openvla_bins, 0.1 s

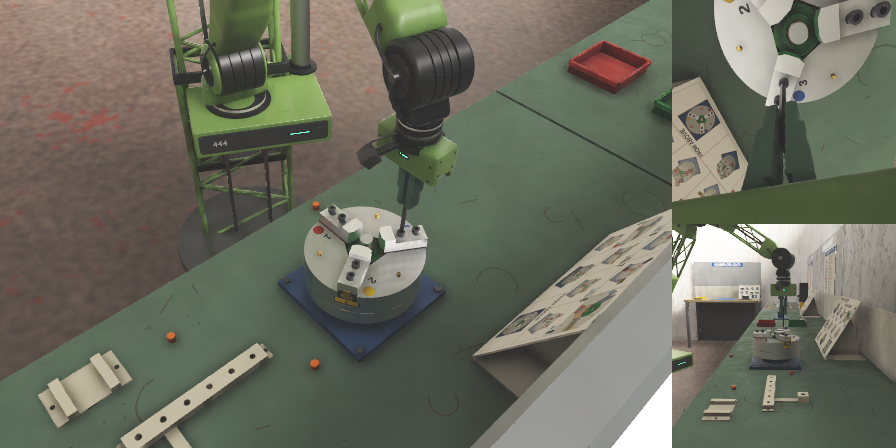R 111 -29 923, -2 70 72, -68 -54 50, 5. Base. Camera 838, 2 -70 -72

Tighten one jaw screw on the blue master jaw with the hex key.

128 128 129 129 107 106 0 128 128 128
